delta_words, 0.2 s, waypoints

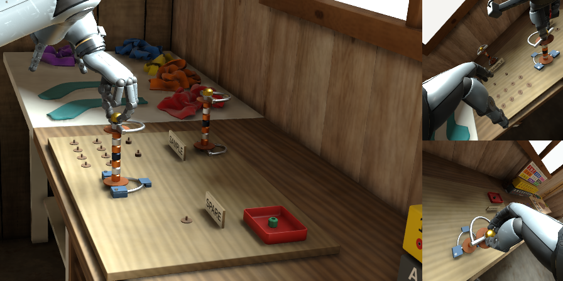R -175 436 1457, -1 100 0, 89 1 -46, 17, tips 16 30 124, 25 63 125, 6 63 125, -14 42 57. L -341 390 1656, -1 100 0, -97 -1 -23, 96, tips 17 13 122, 29 -106 123, 6 -107 125, -18 -107 121. Base. Camera 630, 2 32 95, 100 -7 0

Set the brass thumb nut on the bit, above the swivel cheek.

R right 0 tipnear 1 cw 36 close 14t503517494i499492498m500491497r500499501 L right 0 B500500500
